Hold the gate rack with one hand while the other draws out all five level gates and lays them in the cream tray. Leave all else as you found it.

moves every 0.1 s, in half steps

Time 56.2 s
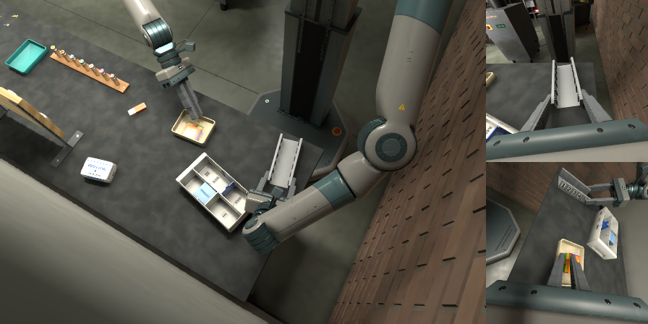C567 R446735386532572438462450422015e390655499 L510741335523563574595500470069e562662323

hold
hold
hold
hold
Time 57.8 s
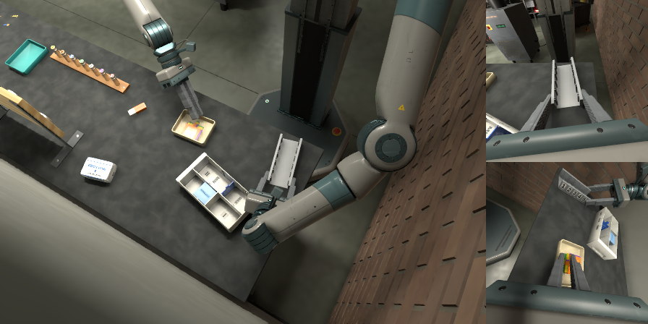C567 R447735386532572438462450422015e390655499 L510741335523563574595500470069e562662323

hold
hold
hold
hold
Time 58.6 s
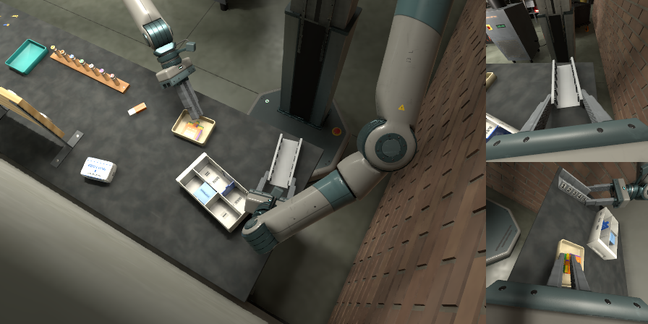C567 R447735386532572438462450422015e390655499 L510741334523563574595500470069e562662323

R502464503506498498500
R503456505508498497510
R506446508512496497500 L503496501
R508440512517496496514e471458478 L502492499500500500505
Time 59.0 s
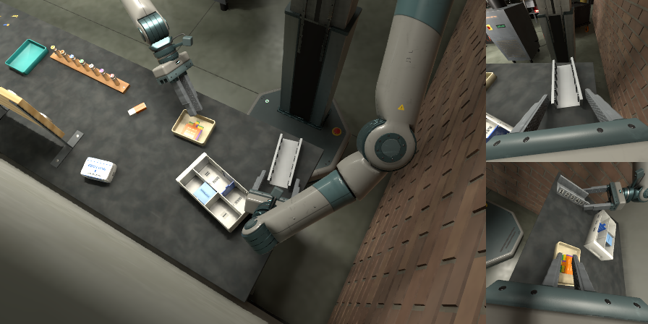C567 R447728387534574442462454420025e387651498 L510741334523563574595500470092e561662323

R509438518518494495500e472454476 L498478489
R512440521520494494515 L495462477498500501506
R511446524522494493500 L490436463492500503500
R511446524522494493511 L486414454486500504505e516444463
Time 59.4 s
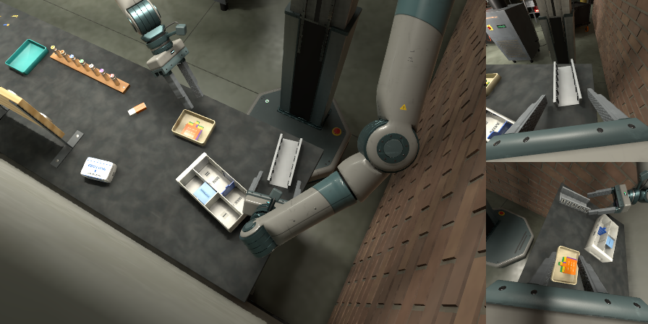C567 R448718390538579452463465414054e382643495 L509735331523564573595500470103e562659321

R513450523520494494500 L487398451480500506500e528432455
R512456521518494495505 L488396453477500508500
R509466518514496496500 L492412462478500507500
R506476513509496496500 L493432471483500507500
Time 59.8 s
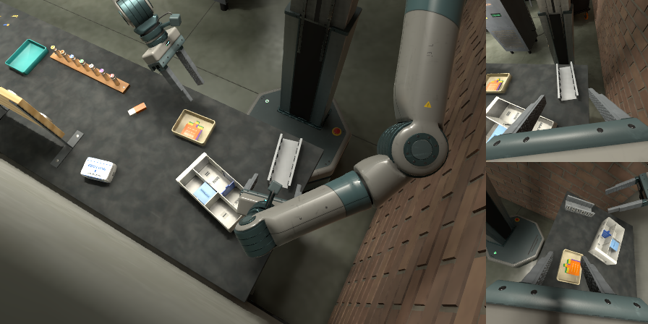C567 R449710394542583462465477409070e380638492 L506718323520574564595500470108e568648314

R504486507 L497460485
L500480493497500502503
R503496501
hold
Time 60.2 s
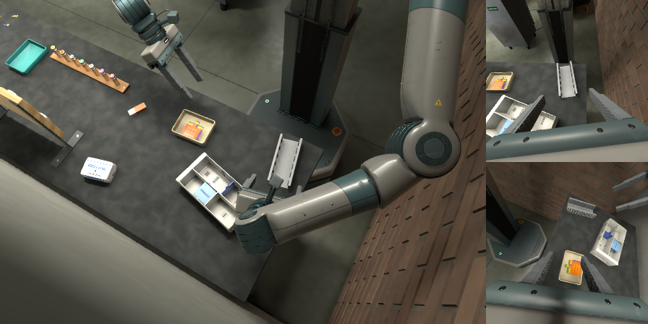C567 R449708395543583465465479409070e380638492 L506713320519577561595500470111e570645312

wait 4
L503498501
R502500499
hold
hold
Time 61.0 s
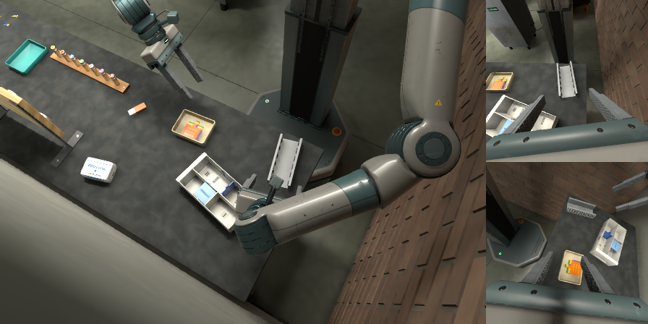C567 R449708394543583464465479409070e380638492 L506713320519577561595500469111e570645312

hold
L503500501
hold
hold
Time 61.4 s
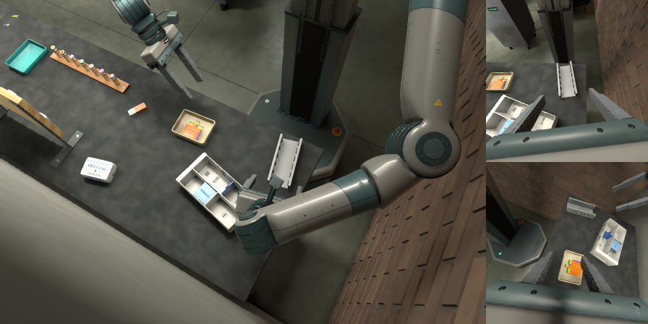C567 R449708394543583464465479409070e380638492 L506714320519577561595500469111e570645312

hold
hold
hold
hold
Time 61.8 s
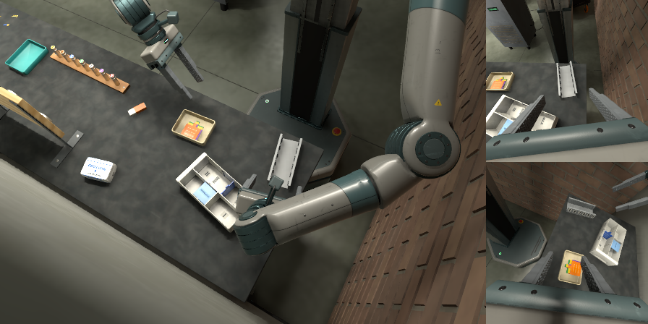C567 R449708394543583464465479409070e380638492 L506714320519577561595500469111e570645312

done
